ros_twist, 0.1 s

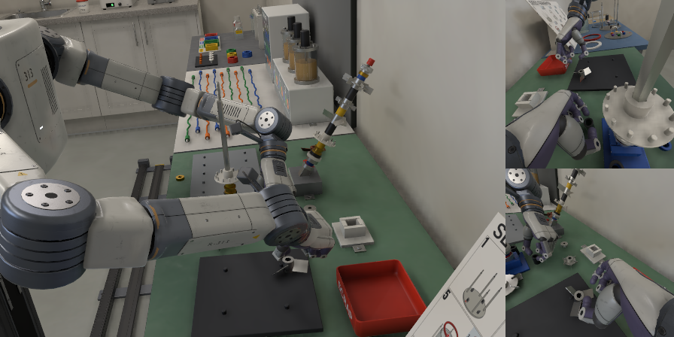R 583 -203 63, -23 39 -89, 86 52 1, 14, tips 18 26 107, 18 67 108, 6 43 74, -10 40 66, -21 39 59. L 530 -9 23, -43 -15 -89, -34 94 0, 13, tips 17 -27 107, 17 -67 108, 6 -44 74, -10 -40 66, -22 -39 59. Camera 491 -976 612, 3 90 -43, 99 -8 -9

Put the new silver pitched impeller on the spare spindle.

right_twist: {linear: {x: 0.000, y: 0.000, z: 0.000}, angular: {x: 0.00, y: 0.00, z: 0.00}}
right_gripper: {position: 0.014}
right_thumb: {thumb_x: 0.000, thumb_y: 0.000, thumb_z: 0.000}
right_index: {index_x: 0.000, index_y: 0.000, index_z: 0.000}
right_middle: {middle_x: 0.000, middle_y: 0.000, middle_z: 0.000}
right_ring: {ring_x: 0.000, ring_y: 0.000, ring_z: 0.000}
right_little: {little_x: 0.000, little_y: 0.000, little_z: 0.000}
left_twist: {linear: {x: -0.004, y: 0.002, z: -0.025}, angular: {x: 0.00, y: 0.00, z: 0.00}}
left_gripper: {position: 0.014}
left_thumb: {thumb_x: 0.000, thumb_y: 0.000, thumb_z: 0.000}
left_index: {index_x: 0.000, index_y: 0.000, index_z: 0.000}
left_middle: {middle_x: 0.000, middle_y: 0.000, middle_z: 0.000}
left_ring: {ring_x: 0.000, ring_y: 0.000, ring_z: 0.000}
left_little: {little_x: 0.000, little_y: 0.000, little_z: 0.000}
